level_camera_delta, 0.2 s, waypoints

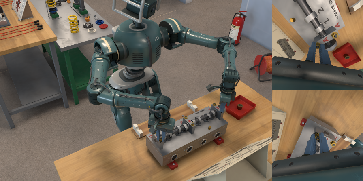R 98 984 832, 0 100 0, -95 0 31, 12. L 424 984 1021, 0 100 0, 30 0 95, 12. Base. Camera 1162, -1 64 77, 100 2 0

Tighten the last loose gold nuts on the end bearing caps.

R501501501500555501488 L500501500500555500488 B500500500
